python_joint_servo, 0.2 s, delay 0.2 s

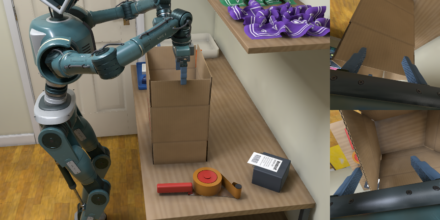R joints 117 51 -98 84 106 -105 33, 490 -315 1192, 1 1 -100, -1 100 1, 109. L joints 88 32 -67 95 104 -76 -18, 484 13 1175, 7 -62 -78, 99 14 -2, 80. Torso joints 449. Base. Camera 303 -1585 1828, 8 85 -53, 99 -11 -1
right.servo_j([2.039, 0.896, -1.703, 1.459, 1.844, -1.825, 0.571])
right.gripper.move(0.109)
left.servo_j([1.540, 0.559, -1.164, 1.650, 1.811, -1.330, -0.321])
left.gripper.move(0.080)
torso.move(0.449)
base.move(0.000, 0.000, 0.000)

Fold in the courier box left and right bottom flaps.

right.servo_j([2.040, 0.891, -1.701, 1.455, 1.846, -1.828, 0.573])
left.servo_j([1.511, 0.561, -1.150, 1.636, 1.832, -1.321, -0.398])
